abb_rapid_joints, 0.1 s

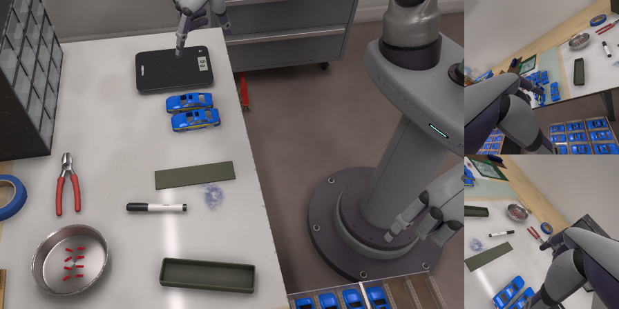R joints -6 21 102 -47 27 36, 588 -275 277, 0 -1 -100, 100 1 0, 69, tips 17 -11 136, 28 112 138, 6 36 99, -11 31 89. L joints -6 10 119 -56 24 46, 514 280 281, 0 0 -100, -100 0 0, 71, tips 17 12 136, 28 -114 137, 6 -36 99, -11 -31 89. Camera 905 373 828, -31 -51 -80, -85 52 0
T_ROB_R: MoveAbsJ [-6.2,21.2,102.3,-47.2,27.2,35.7], vmax, fine, tool0;
T_ROB_R: g_MoveTo 68.7;
T_ROB_R: Set_thumb [16.6,-10.8,136.1];
T_ROB_R: Set_index [28.1,112.4,137.8];
T_ROB_R: Set_middle [5.5,36.4,98.8];
T_ROB_R: Set_ring [-10.9,30.7,88.5];
T_ROB_L: MoveAbsJ [-5.7,10.0,118.9,-55.7,23.6,45.6], vmax, fine, tool0;
T_ROB_L: g_MoveTo 71.0;
T_ROB_L: Set_thumb [16.6,12.5,135.6];
T_ROB_L: Set_index [28.3,-113.8,137.3];
T_ROB_L: Set_middle [5.5,-36.2,98.9];
T_ROB_L: Set_ring [-10.9,-30.9,89.4];

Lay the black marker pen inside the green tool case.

T_ROB_R: MoveAbsJ [-6.6,25.7,100.3,-52.8,25.7,37.2], vmax, fine, tool0;
T_ROB_R: g_MoveTo 51.8;
T_ROB_R: Set_thumb [16.6,1.2,137.1];
T_ROB_R: Set_index [27.1,99.4,138.8];
T_ROB_R: Set_middle [5.5,36.7,98.7];
T_ROB_R: Set_ring [-11.1,31.0,88.9];
T_ROB_L: g_MoveTo 71.2;
T_ROB_L: Set_thumb [16.5,12.1,135.8];
T_ROB_L: Set_index [28.4,-113.9,137.3];
T_ROB_L: Set_middle [5.5,-36.3,98.7];
T_ROB_L: Set_ring [-11.0,-30.7,88.7];
